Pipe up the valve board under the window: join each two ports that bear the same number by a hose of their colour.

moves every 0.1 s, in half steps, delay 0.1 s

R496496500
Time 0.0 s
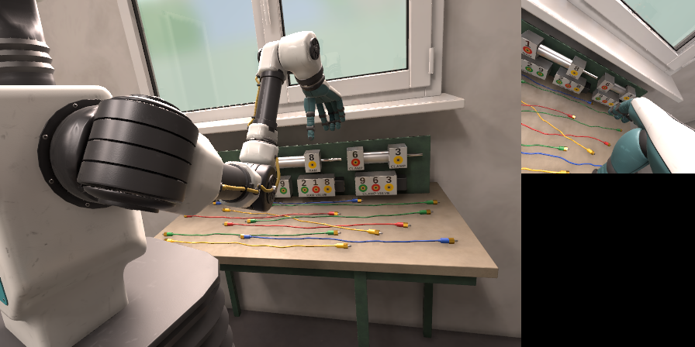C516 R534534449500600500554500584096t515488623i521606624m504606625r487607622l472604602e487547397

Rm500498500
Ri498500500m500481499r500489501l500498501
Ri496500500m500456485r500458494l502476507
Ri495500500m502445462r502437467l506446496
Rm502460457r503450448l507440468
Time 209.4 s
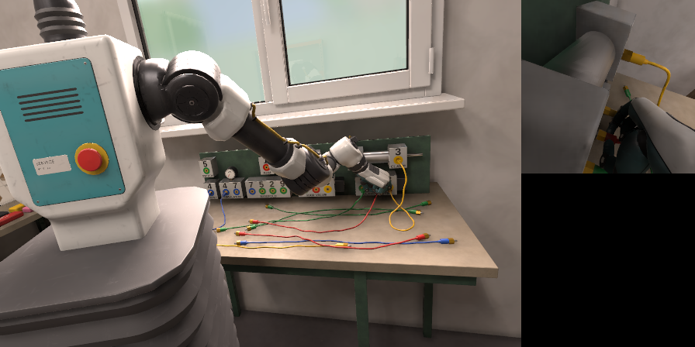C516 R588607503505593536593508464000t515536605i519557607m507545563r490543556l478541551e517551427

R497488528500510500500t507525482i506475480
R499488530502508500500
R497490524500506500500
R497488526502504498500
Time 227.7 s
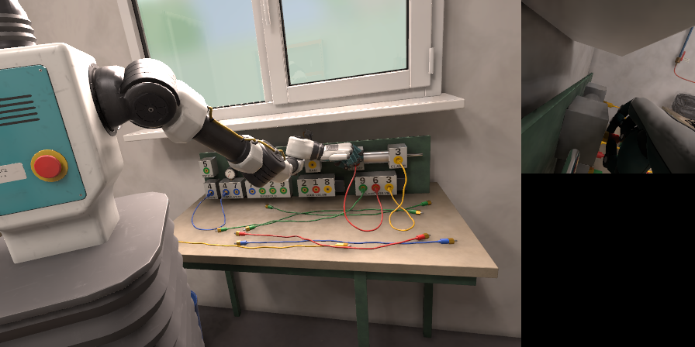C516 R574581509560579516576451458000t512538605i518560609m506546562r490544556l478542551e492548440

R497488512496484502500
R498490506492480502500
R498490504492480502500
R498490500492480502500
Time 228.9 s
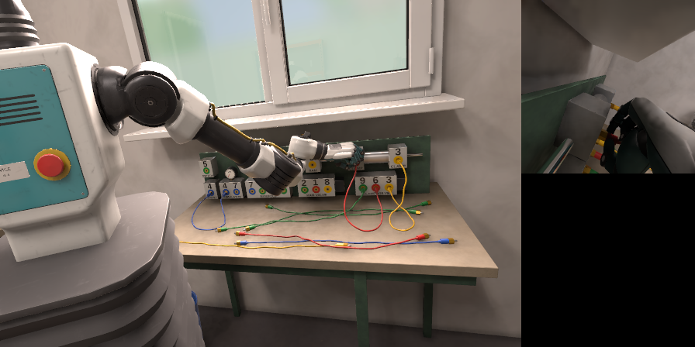C516 R574581509554582520584450477000t515537605i518559609m506546562r490544556l478542551e500550428

hold
Rt505525480
hold
hold
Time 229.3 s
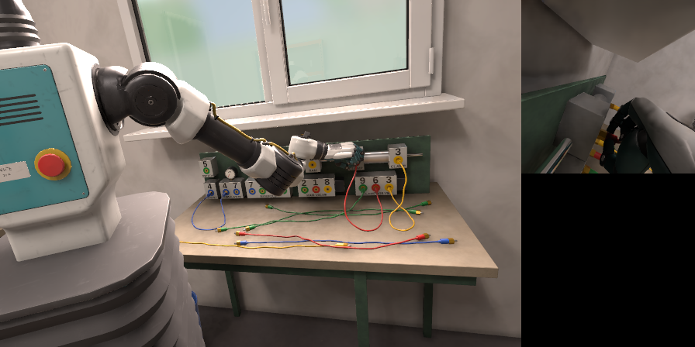C516 R574581508554582520584450478000t516537606i518559609m506546562r490544556l478542551e501550427

R498494496
hold
hold
hold
Rt503518488i505480486
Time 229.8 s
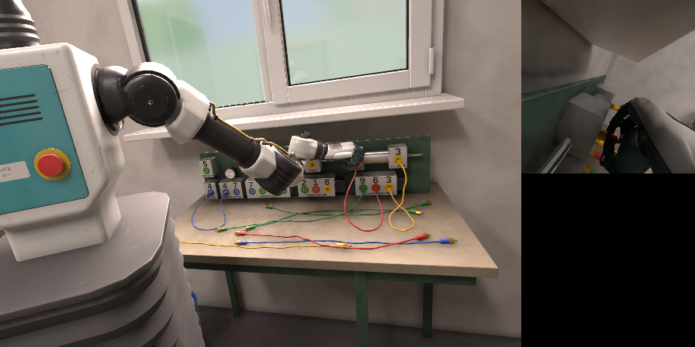C516 R574581508554582520584450478000t516537606i518559609m506546562r490544556l478542551e501550427

Rt501505498i501494498
Rt500499500i500502500
R496496496t500496500i499504500
Rt500494500i499507499m500500501r500499501l500500501
Rt501489500i499509499m500499505r500498504l500499504
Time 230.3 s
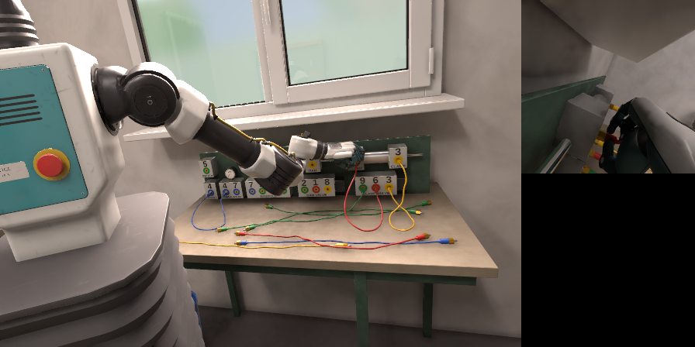C516 R573580508554582520584450478004t516534606i518562609m506546562r490544556l478542551e501550427

Rt501493500i499506499m500499506r500497506l501497504
Ri500502499m500500506r500499504l501499504
R498492496m500500506r500500504l500500503
R498484490500502498500i500499500m500499505l500500503
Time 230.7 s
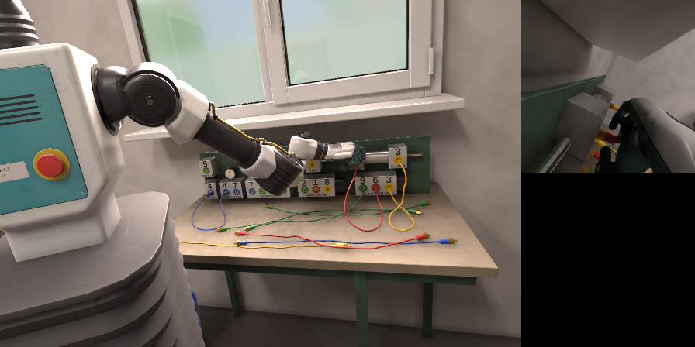C516 R573580508554582520584450478015t517526606i517568608m506545569r490541562l478540556e501550427

R497474482500504498500m500499504
R487464477r500500502l501500502
R467466479500498502500
R438486489498486510500r500499501l501500501
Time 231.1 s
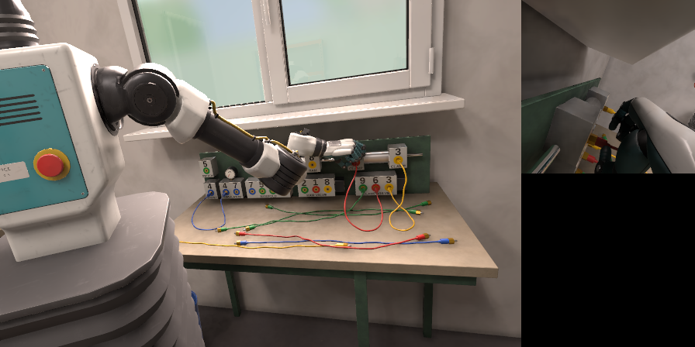C516 R573577506555581519583449476015t517526606i517568608m506544574r490541564l478539558e504549424

R414510500493474520500r500499501
R398536508491464526500
R392552507489460530500
R390562503487458529500
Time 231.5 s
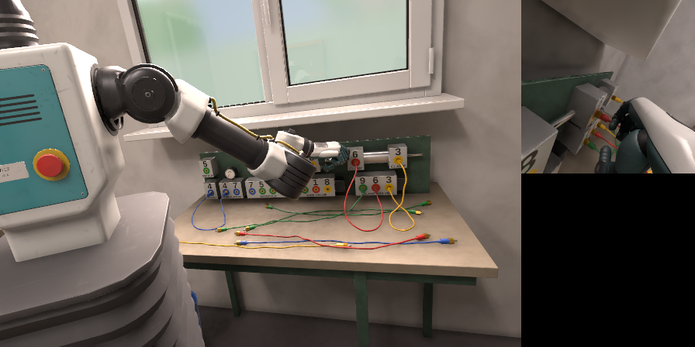C516 R558578505543587524590458491015t517526606i517568608m506544574r490540566l479539559e508549415

R392562497487456529500
R390562493487456527500
R388560491487456527500
R386554489491456528500
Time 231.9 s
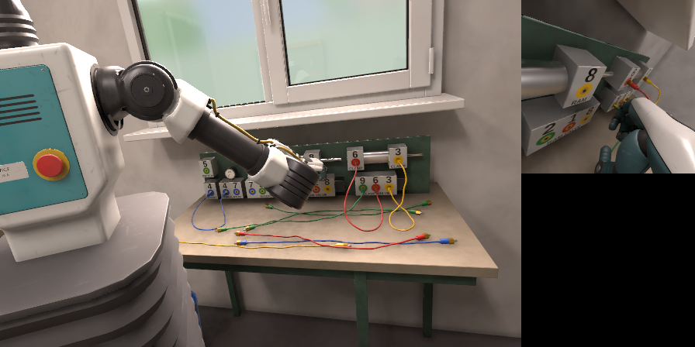C516 R533593505516596524595479525015t517526606i517568608m506544574r490540566l479539559e508551407

R384548487493454528500
R382542487495452526500
R378536487499450526500
R376530487503450524500
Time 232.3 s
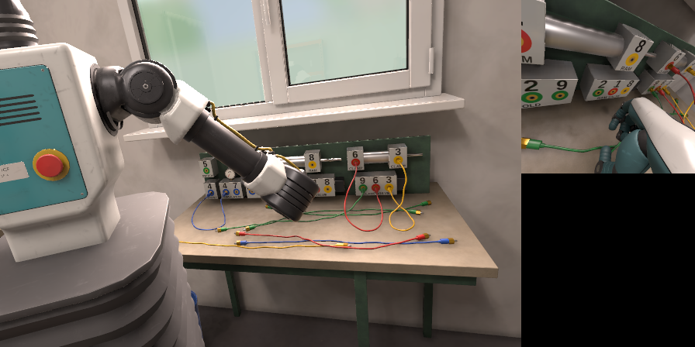C516 R512602503494598521586494550015t517526606i517568608m506544574r490540566l479539559e506555400

R375522484507450524500
R375512481509450522500
R377506473511450521500
R378504461511450521500
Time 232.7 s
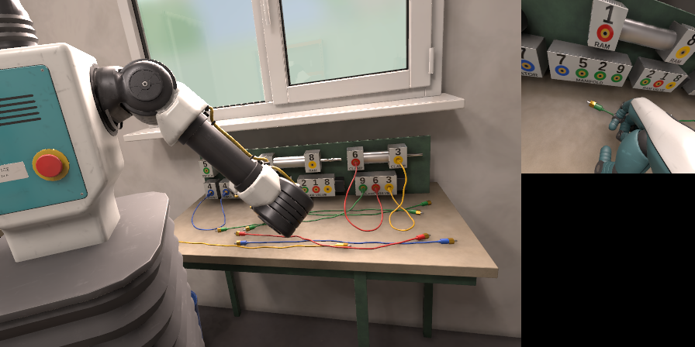C516 R484607499470594518562505579015t517526606i517568608m506544574r490540566l479539559e502559392

R384502449509450516500
R391496433508446510500
R405492424506446502500
R425488431506452498500
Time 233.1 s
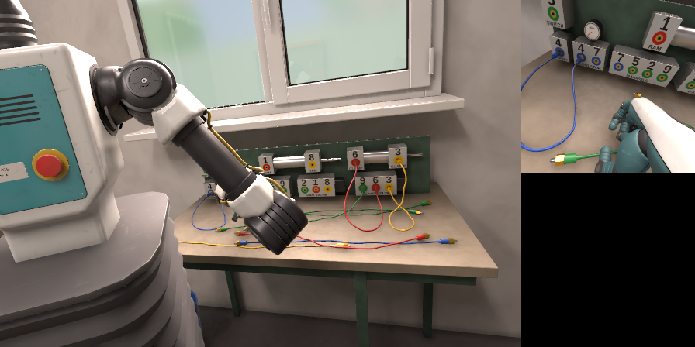C516 R464608490458590512535504593015t517526606i517568608m506544574r490540566l479539559e497562383

R448488448506464498500
R475492473
R492496492
R498498502500498500500
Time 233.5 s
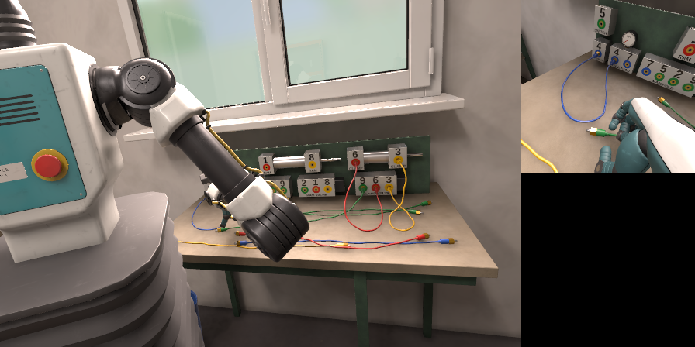C516 R453606479456590505511500599015t517526606i517568608m506544574r490540566l479539559e497561376

hold
hold
R496506506
R491514514498498498500
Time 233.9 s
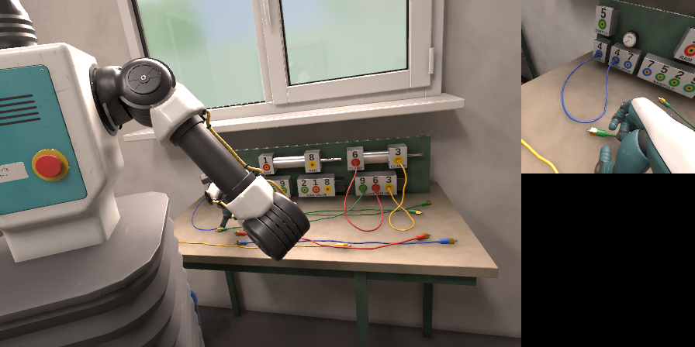C516 R453606479456590505510500599015t517526606i517568608m506544574r490540566l479539559e497561376

R485522521498494498500
R483528527500492498500
R483530525500494498500
R485528519500496498500
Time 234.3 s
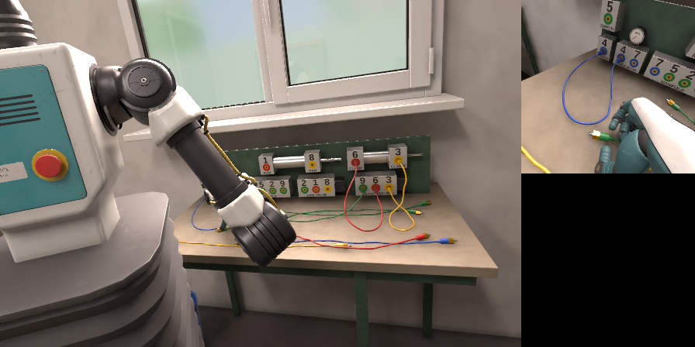C516 R451610483457590503507500600015t517526606i517568608m506544574r490540566l479539559e491566379

R489526512
R496522504500498498500
R498516502
R500510500
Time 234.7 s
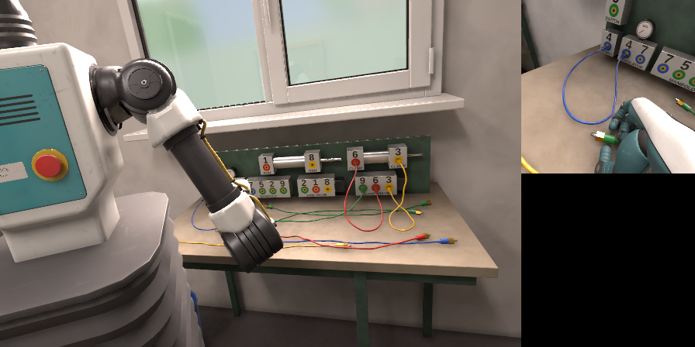C516 R450616485458591502505500600015t517526606i517568608m506544574r490540566l479539559e485569381

hold
hold
R498498500
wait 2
Rt501504501i501495500
hold
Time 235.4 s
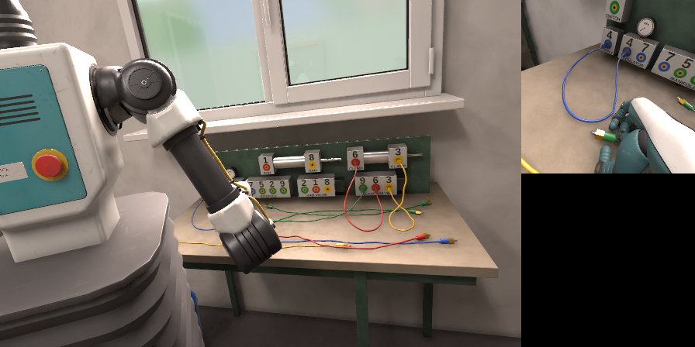C516 R450617486458591502505500600015t517526606i517568608m506544574r490540566l479539559e484570381

Rt501504500i501495500
Ri500495500
Rt500502500i500495500
R498498500t500502500i501495500
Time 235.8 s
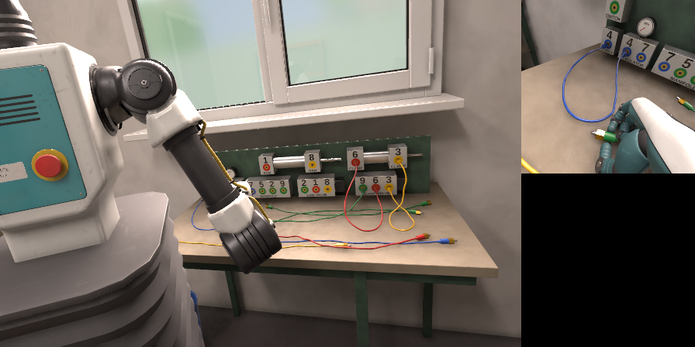C516 R450617486458591502505500600007t518531606i518562608m506544574r490540566l479539559e484570381

Rt500503500i501495500
Rt500501500i500499500
Rt501507496i501493495m500500499r500500499l500500499
Rt502516491i503485490m500500497r500500497l500500497
